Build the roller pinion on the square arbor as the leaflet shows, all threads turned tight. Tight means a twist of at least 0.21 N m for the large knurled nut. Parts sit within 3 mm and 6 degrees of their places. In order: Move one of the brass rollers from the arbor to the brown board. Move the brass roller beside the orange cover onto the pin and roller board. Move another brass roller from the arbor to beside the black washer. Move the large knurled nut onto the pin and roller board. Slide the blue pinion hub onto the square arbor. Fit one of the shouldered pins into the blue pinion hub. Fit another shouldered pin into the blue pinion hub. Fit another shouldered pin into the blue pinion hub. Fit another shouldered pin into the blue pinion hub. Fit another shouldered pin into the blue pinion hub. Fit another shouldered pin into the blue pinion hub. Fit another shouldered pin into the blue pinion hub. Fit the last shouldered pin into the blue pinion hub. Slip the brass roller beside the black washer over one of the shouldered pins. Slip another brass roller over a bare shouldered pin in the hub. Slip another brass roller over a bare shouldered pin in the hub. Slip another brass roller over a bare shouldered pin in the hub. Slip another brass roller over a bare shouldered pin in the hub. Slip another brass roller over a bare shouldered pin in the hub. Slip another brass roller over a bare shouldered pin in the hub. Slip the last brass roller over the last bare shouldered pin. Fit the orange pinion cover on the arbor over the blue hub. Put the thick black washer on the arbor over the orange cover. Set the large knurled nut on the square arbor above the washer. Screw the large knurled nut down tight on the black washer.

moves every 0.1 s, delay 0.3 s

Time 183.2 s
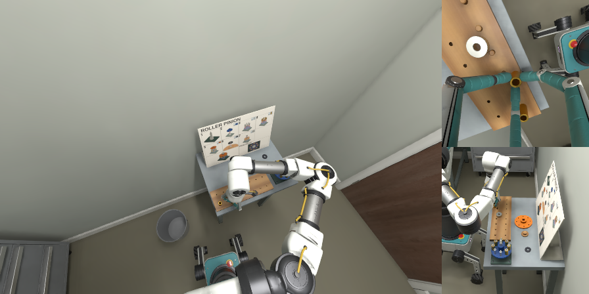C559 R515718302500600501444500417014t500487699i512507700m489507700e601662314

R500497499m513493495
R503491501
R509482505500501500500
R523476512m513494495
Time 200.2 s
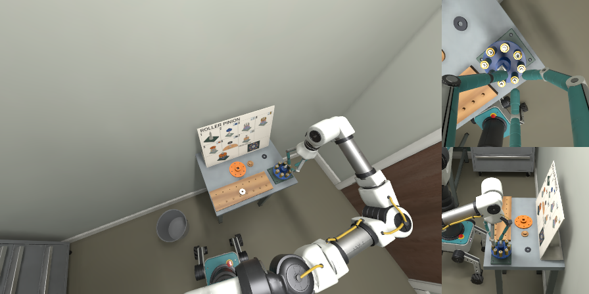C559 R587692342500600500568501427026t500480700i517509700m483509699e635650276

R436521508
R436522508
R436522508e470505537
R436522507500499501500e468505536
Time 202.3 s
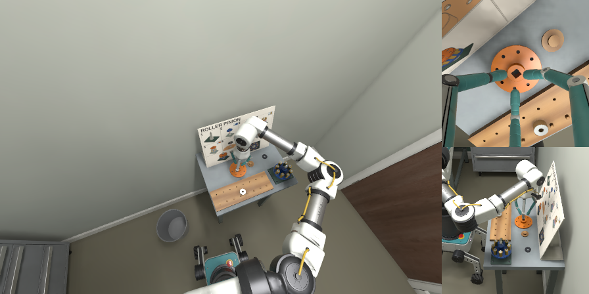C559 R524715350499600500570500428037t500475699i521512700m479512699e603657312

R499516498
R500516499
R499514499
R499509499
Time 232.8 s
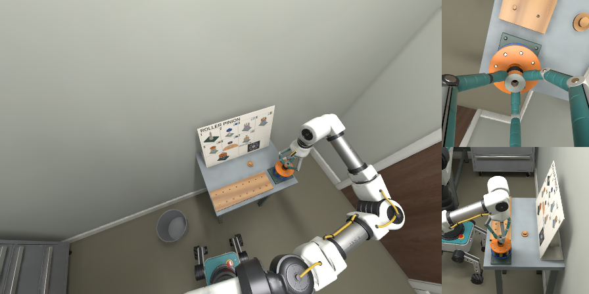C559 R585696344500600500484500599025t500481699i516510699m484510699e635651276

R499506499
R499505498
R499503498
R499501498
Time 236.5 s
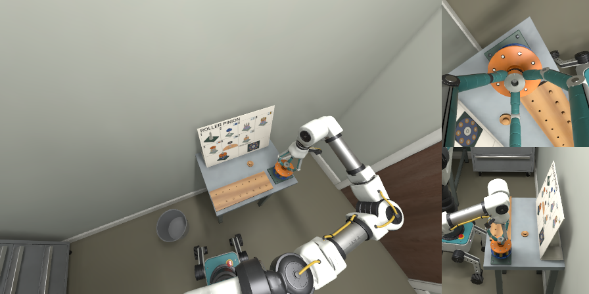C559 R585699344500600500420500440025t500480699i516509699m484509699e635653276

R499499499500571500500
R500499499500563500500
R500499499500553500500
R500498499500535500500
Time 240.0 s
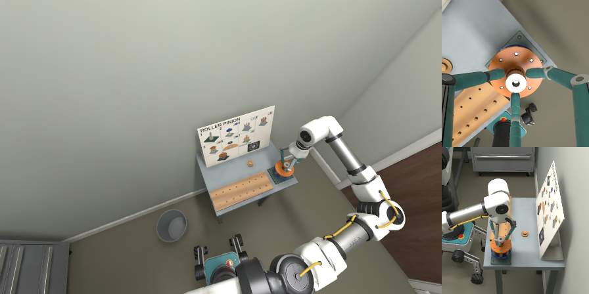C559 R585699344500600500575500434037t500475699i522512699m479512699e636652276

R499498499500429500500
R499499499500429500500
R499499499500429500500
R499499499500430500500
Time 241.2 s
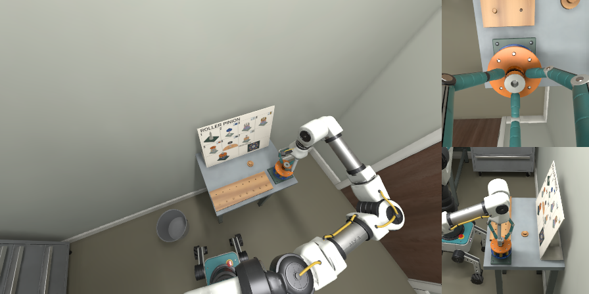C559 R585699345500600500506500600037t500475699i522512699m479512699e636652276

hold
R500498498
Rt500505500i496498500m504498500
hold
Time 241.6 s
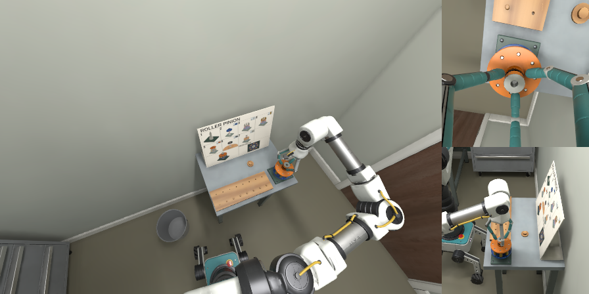C559 R585699345500600500496500600037t500475699i522512699m479512699e635652276

Rt500505500i496498500m504498500
Rt500505500i496498500m504498500
Rt500501500i500500501
Rt500505498i494497498m505497498
Rt500510496i487493495m511493495
Rt500512496i485491494m514491495
R499498499500505500500
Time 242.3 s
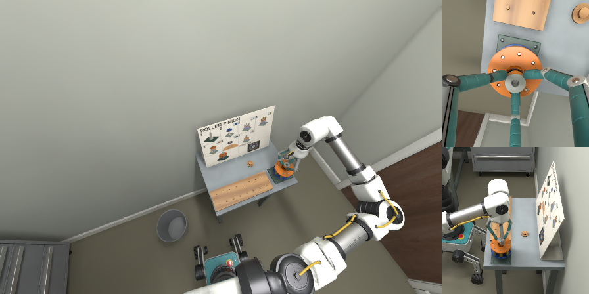C559 R585699344500600500496500600026t500481699i517510699m483510699e636652276

R499498499500512500500m514491495
R499498499500527500500t500512497i486491495
R498498499500544500500
R498498499500559500500t500512496i485491494
R498498499500567500500t500513496m514490494
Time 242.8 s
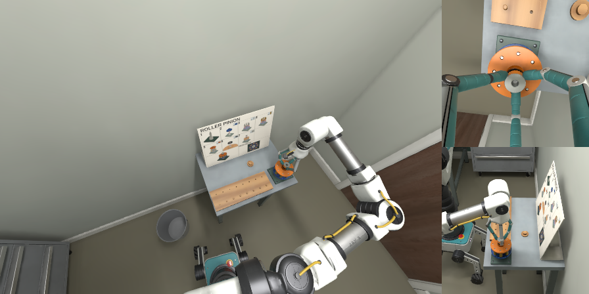C559 R585699344500600500507500600025t500481699i517509699m484510699e635652276

R499498499500570500500i484490494m515489494
R499498499500571500500
R499498499501571500500
R498498499501571500500e502498497
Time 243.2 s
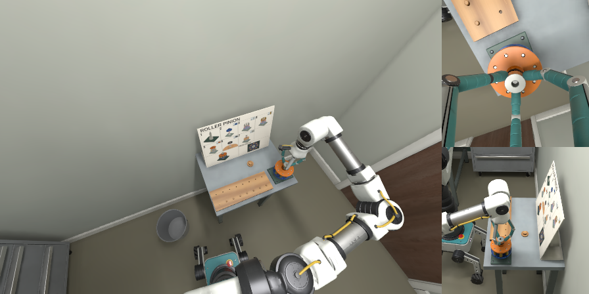C559 R585699344500600500569501573025t500481699i516510699m484510699e635653276

R498498499500571500500
R498498499500571500500
R498498499500571500500
R498498499500571499500
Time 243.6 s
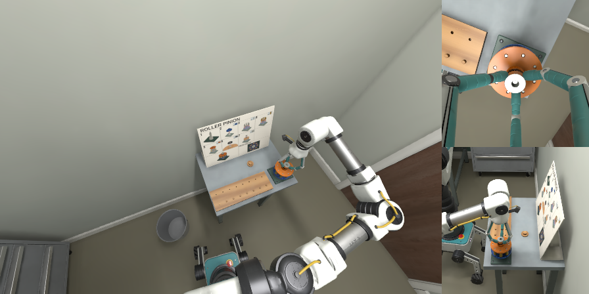C559 R585699344500600500600500503025t500482699i516510699m484511699e635652275

R498498499500571500500m515487494
R498498499500571500500
R498498499500571500500
R498498499500571500500
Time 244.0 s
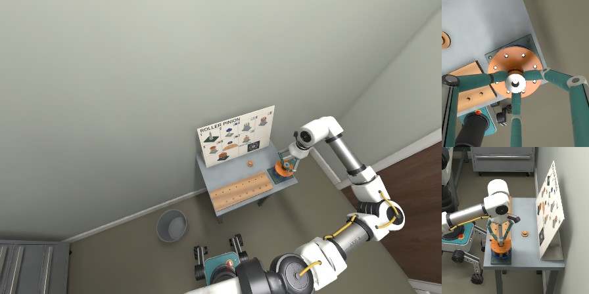C559 R585699344500600500572500431025t500482699i517510699m484511699e635652276

R498498499500570499500e501498499
R499498499500570499500
R499498499500571499500m513487494
R499498499501571500500
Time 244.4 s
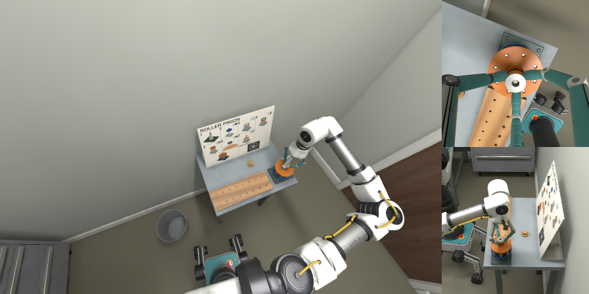C559 R585699344500600500502500400025t500482699i517510699m485511699e635653276

R499498499501571500500
R499498499501571500500
R499498499500571500500
R499498499500571500500
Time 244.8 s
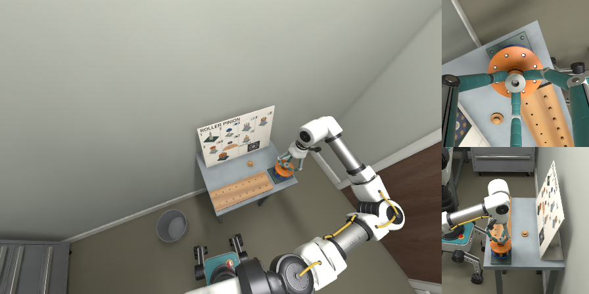C559 R585700344500600500431500428025t500481699i517509699m484510699e635652275

R499498499500571500500
R499498499500571500500
R499498499500566500500e501497499
R499498499500558500500
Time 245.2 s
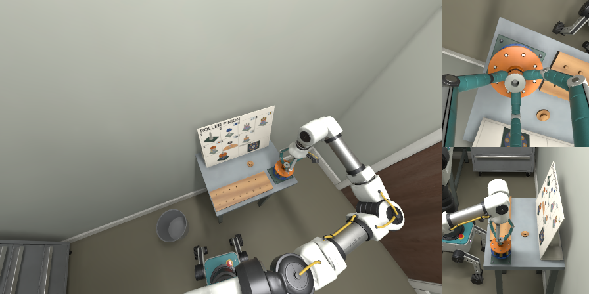C559 R585700344500600500400500498025t500481699i517509699m484510699e635653276

R499498499500543500500
R499498499500526500500
hold
hold
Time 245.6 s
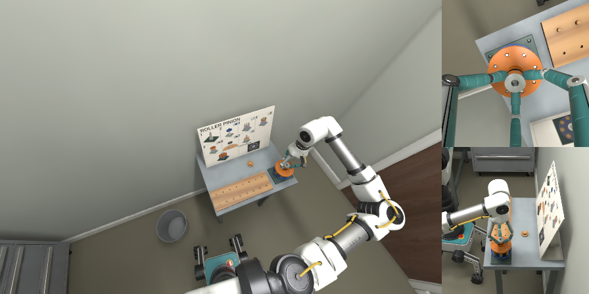C559 R585700344500600500420500560025t500481699i517509699m484510699e635652275

hold
hold
R499498499500499500500t500510497i488493496m510490496
Rt500503499i496498499m503497499
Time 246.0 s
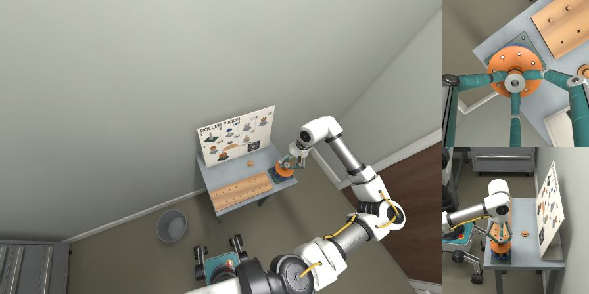C559 R585700344500600499427500568025t500481699i517509699m484510699e635652276

R499498499500498500500t500499500i501500500m499500500
R499498499500497500500t500499500i501501500m499501500
R499499499500490500500t500499500i501501500m499501500
R499499499500481500500t500498500i502501500m498501500
R499499499500464500500t500497500i503501500m497502500
R499498498500449500500m498501500
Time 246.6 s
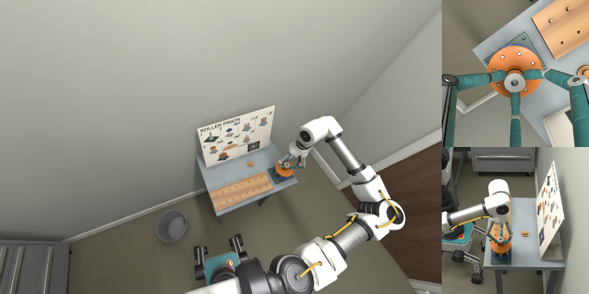C559 R585699344500600499425500566029t500479699i518510699m483511699e635652276

R499498498500437500500m498501500
R499498498500433500500i501501500
R499499499500431500500t500499500
R499499499500431500500m499500500
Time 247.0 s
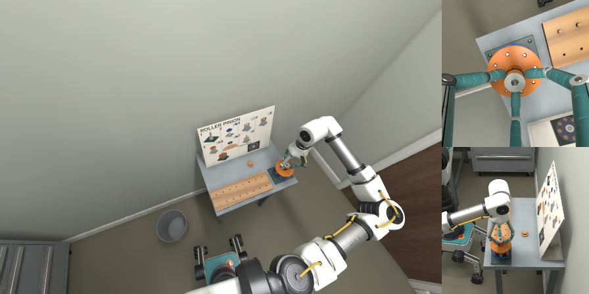C559 R585699344500600499405500532035t500476699i521511699m480512699e635652276

R499499499500430500500
R499499498500430500500
R499498498500430500500
R499498499501430500500
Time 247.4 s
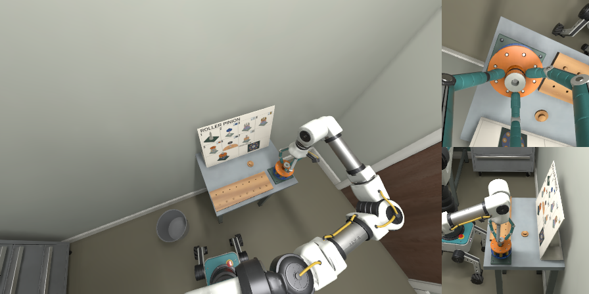C559 R585699344500600500410500457037t500475699i522512699m479513699e635652276

R500498499501430500500e501497498
R500499499500430500500
R499499499500431500500
R499499499500431500500
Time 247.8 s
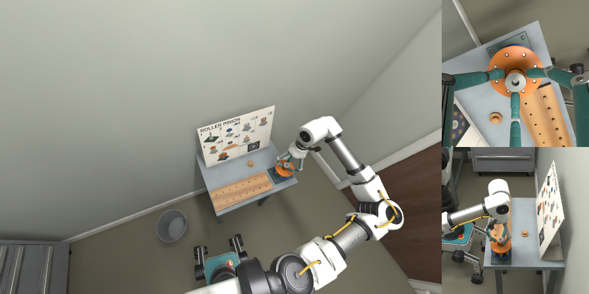C559 R585699344500600500466500406038t500475699i522512699m478512699e636653276

R499498499500431500500
R499498498500430500500
R499498498500430500500
R499499498500430500500
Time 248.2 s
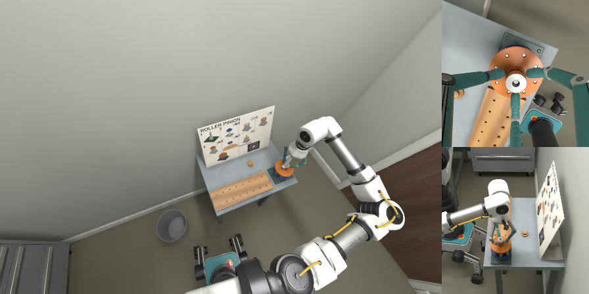C559 R585700344500600500541500409038t500475699i522512699m478512699e636652276

R499498499500430500500
R500498499500430500500
R499499499500431500500e502498497
R499499499500431500500
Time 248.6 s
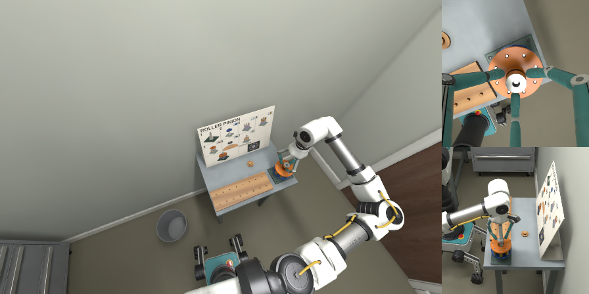C559 R585700344500600500593500464038t500475699i522512699m478512699e636653276

R499498499500431500500
R499498499500430500500
R499499499500430500500
R499499499500432500500
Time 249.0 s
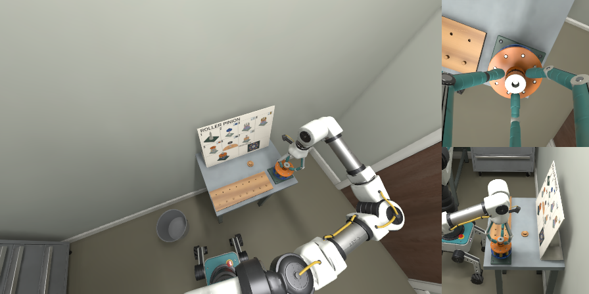C559 R585700345500600500592500539038t500475699i522512699m478512699e636652276

R499499498500439500500
R499498499500449500500
R499498499500467500500
R499498499500482500500
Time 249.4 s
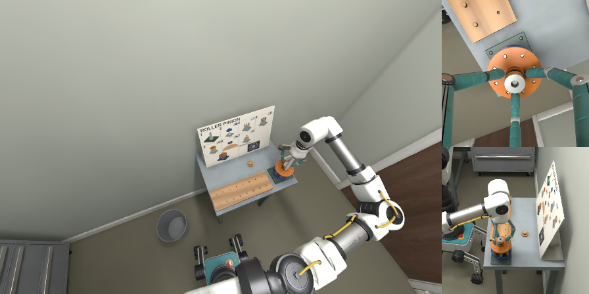C559 R585700345500600500539500592038t500475699i522512699m478512699e636653276

hold
hold
hold
hold
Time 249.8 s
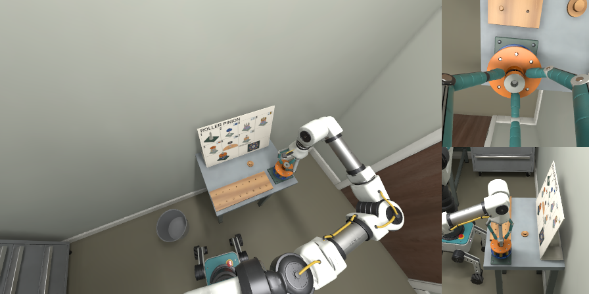C559 R585700345500600500503500600038t500475699i522512699m478512699e636653276

Rt500504500i496498500m504498500
hold
Rt500504500i496498500m504498500
Rt500504500i496498500m504498500
Rt500505500i496498500m499500500
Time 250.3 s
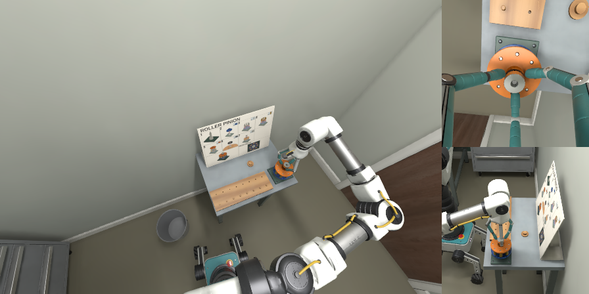C559 R585700345500600500502500600031t500478699i519511699m481511699e636653276

Rt500499500i496498500m499500500
Rt500504498i495497498m506496498
Rt500509497i490493496m512493496
Rt500511497i489493495m513492496
Ri489493496
R500498498500505500500
R500498498500512500500
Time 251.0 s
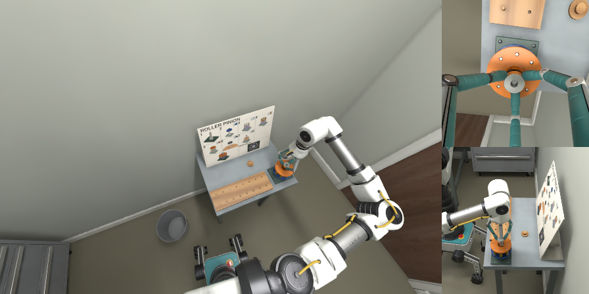C559 R585700345500600500502500600026t500480699i515509699m483510699e636653276

R499498498500527500500
R499499499500544500500
R499499499500558500500m510491496
R499499499500566500500e501498499
R499498498500569500500
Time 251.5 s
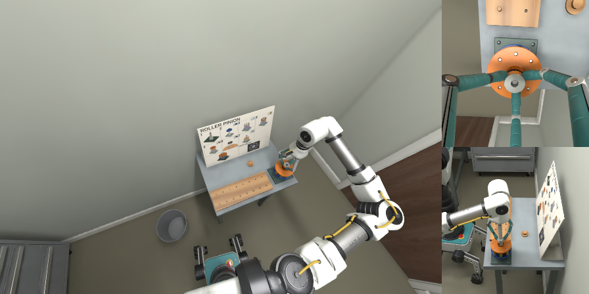C559 R585700344500600500519500598026t500481699i516509699m484511699e636653276

R499498498500570500500i487492495m511490496
R499499498500570500500
R499499498500570500500t500510497m511489496
R498498498500570500500t500512497i485490494m513488495
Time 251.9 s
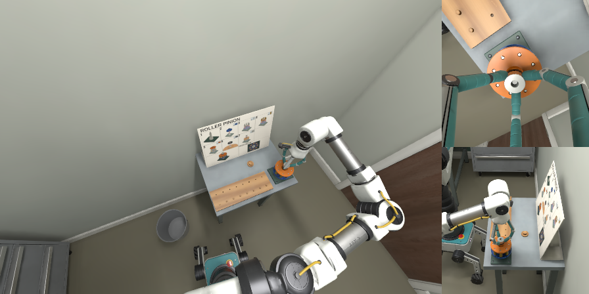C559 R585699344500600500579500561026t500481699i516509699m483511699e636652275

R498498498500570500500t500513496i483489493m514487494
R498499498500570500500
R498499499500570500500m514486494
R498498499500570500500e500499500
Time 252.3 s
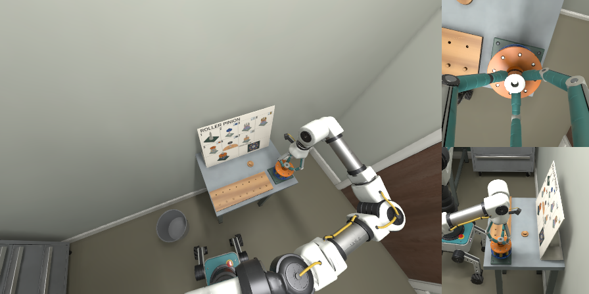C559 R585699344500600500599500488025t500481699i516509699m484511699e636652275

R498498499500570500500
R497498499500570500500
R497499499500570500500
R497499499500570500500
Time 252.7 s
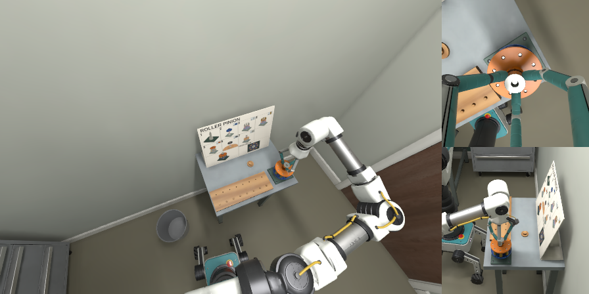C559 R585700344500600500563500422025t500481699i516509699m484511699e635652275

R498498500500570500500
R498498500500570499500
R498498500500570499500e501499499
R498499500500570499500
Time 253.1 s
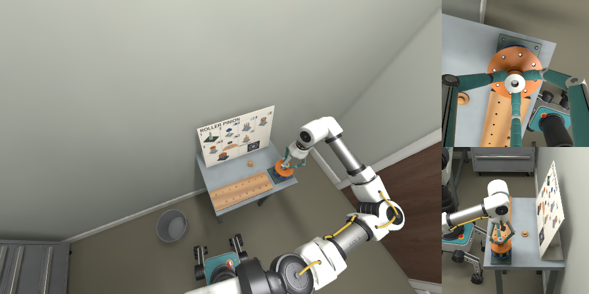C559 R585700344500600500490500401025t500481699i516509699m484511699e635653276

R498499500501570500500m513485494
R498499500501570500500
R499498500501570500500
R499498500500570500500
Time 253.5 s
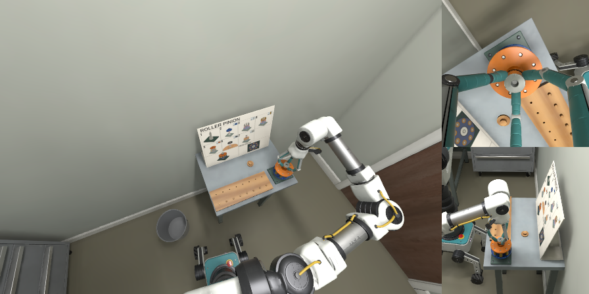C559 R585700344500600499423500436025t500481699i516509699m484510699e635652276

R499498500500570500500
R499498500500566500500
R500499500500558500500
R500499500500543500500
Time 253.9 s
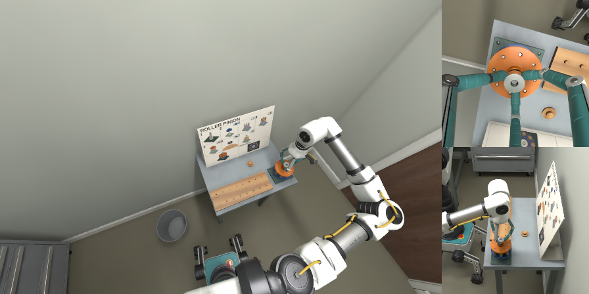C559 R585700344500600500400500508025t500480699i516508699m483510699e635653276

R500498499500525500500
hold
hold
hold
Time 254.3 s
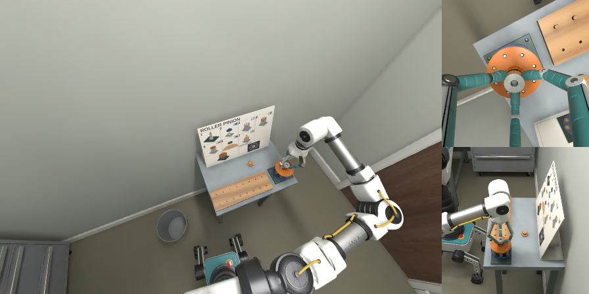C559 R585700345500600499423500564025t500480699i515508699m483509699e636653276

hold
Rt500510497i488492495m510490496
R500498499500499500500t500503499i496497499m503496499
R500498499500498500500t500499500i501500500m499500500
R500498499500496500500t500499500i501501500m499501500
R499499499501490500500t500498500i501501500m498501500e502497497
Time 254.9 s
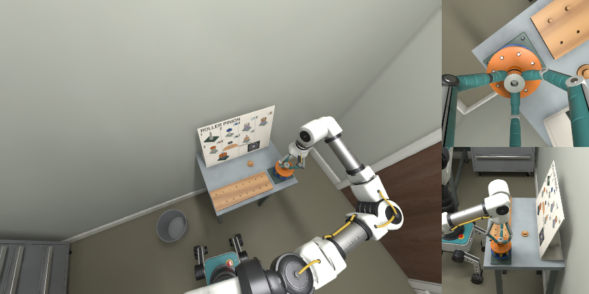C559 R585700344500600499427500568026t500480699i516509699m483510699e636653276

R499499499501481500500t500498500i501501500m498501500
R499499499500463500500t500497500i502501500m497501500
R499499498500446500500t500499500i502500499
R499499499500434500500
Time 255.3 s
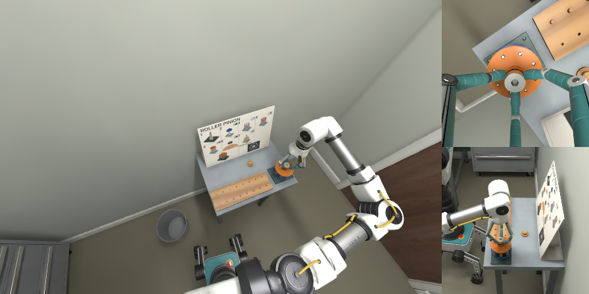C559 R585700345500600500421500561031t500477699i518511700m481511699e636652275

R499498498500429500500i502501500
R499498499500427500500t500499500m499501500
R499498499500426500500
R499499499501426500500i501501500
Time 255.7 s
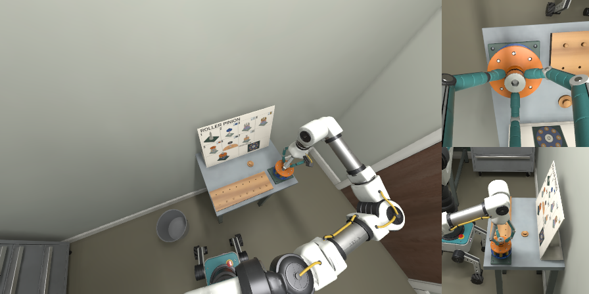C559 R585700344500600500400500501035t500476699i520511699m479512699e636652276

R499498499501426500500
R499498498501426500500e501498498
R499499498500426500500
R499499498500426500500
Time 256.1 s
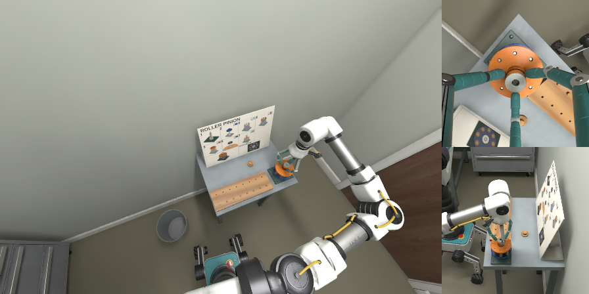C559 R585700344500600500431500427038t500475699i522512699m478513699e636653276

R499499499500426500500
R499499499500426500500
R499498499501426500500
R499498499501426500500
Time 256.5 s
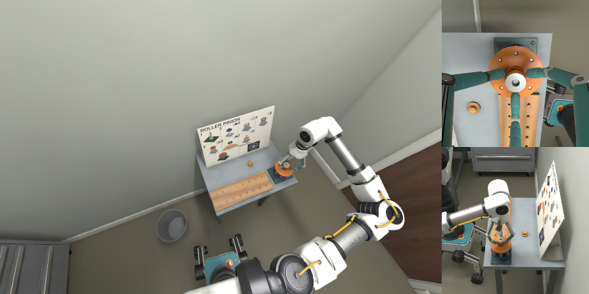C559 R585700345500600500506500400038t500475699i522512699m478513699e636653276

R499498499501426500500
R499499499500426500500
R499499499500426500500e501498499
R499498499500426500500
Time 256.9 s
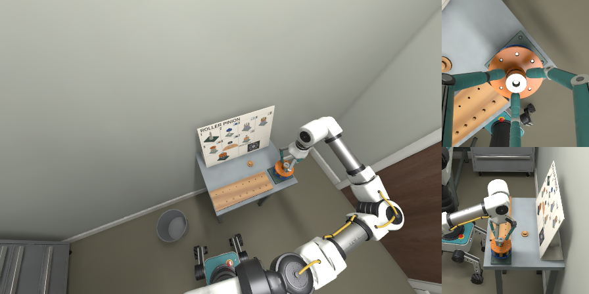C559 R585700345500600500577500437038t500475699i522512699m478513699e636653276

R500498498500426500500
R499498498500426500500
R499498499500426500500
R499498499500426500500
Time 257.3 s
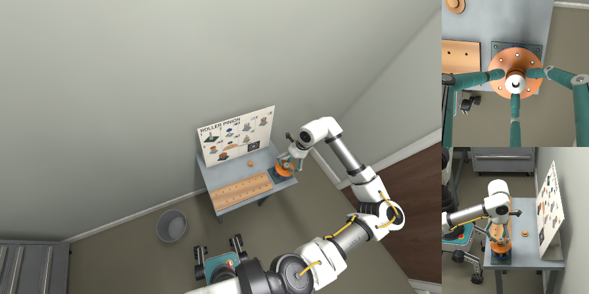C559 R585700344500600500599500514038t500475699i522512699m478513699e636652275

R499499499500427500500
R499499499500435500500
R499499499500446500500
R499498499500465500500
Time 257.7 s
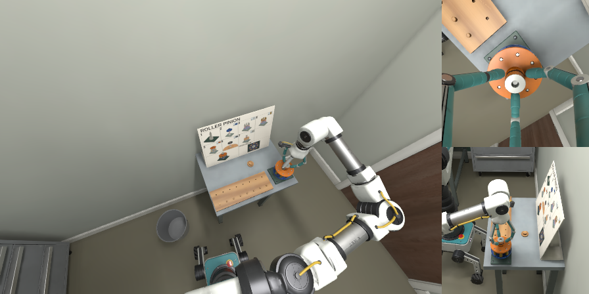C559 R585700344500600500558500582038t500475699i522512699m478513699e636653275

hold
hold
R499499498500498500500
hold
